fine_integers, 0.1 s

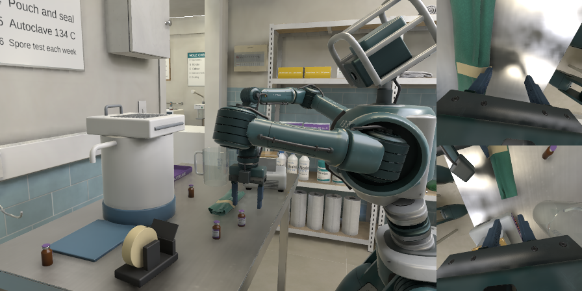R 460 -159 152, 4 16 -99, 100 0 4, 36. L 394 25 23, 0 -1 -100, -100 0 0, 70. Base. Camera 126 971 379, 36 -92 -17, -93 -36 1
45997,-15923,15177,-21567,-21594,-2116,3608,39405,2469,2331,22175,-22134,76,6953,0,0,0

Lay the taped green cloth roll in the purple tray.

45988,-15914,15163,-21566,-21596,-2113,3608,39384,2459,1957,22168,-22129,77,6953,8,0,-3
